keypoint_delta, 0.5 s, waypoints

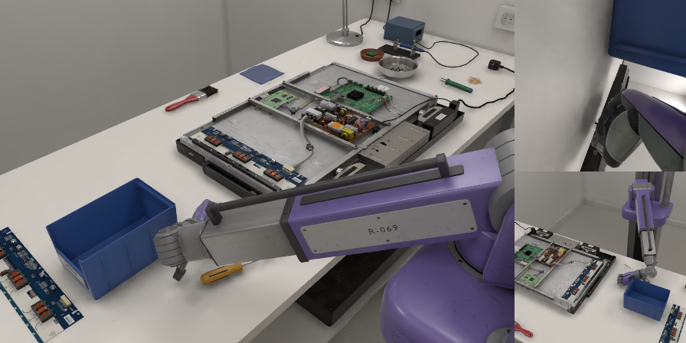R -83 784 837, 78 48 40, -47 2 88, 0, tips 18 40 103, 19 54 103, 7 33 78, -8 30 70, -17 31 63. Camera 1596, -1 59 80, 100 2 0

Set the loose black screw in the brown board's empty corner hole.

R500503500503500495499500503t501503498i500498499m500500499r500500499l501501502
